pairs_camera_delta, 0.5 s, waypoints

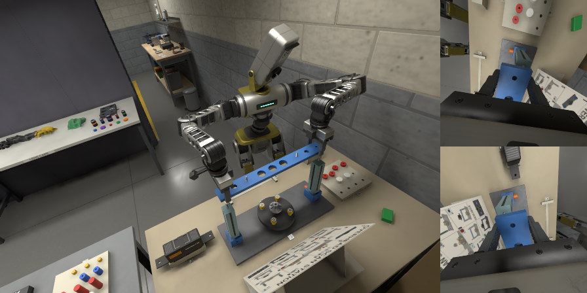R 15 174 761, 16 76 63, -42 -52 74, 56. L 404 9 868, 16 77 62, 42 52 -75, 56. Base. Camera 1685, -16 -77 -61

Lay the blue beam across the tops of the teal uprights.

R: position x=+13 y=+26 z=-8 rotation rx=-0.7 ry=+0.0 rz=+0.2 grip=-9 | L: position x=+13 y=+25 z=-7 rotation rx=-0.7 ry=-0.1 rz=+0.4 grip=-9 | base forward=+0 left=+0 turn_left=+0.0
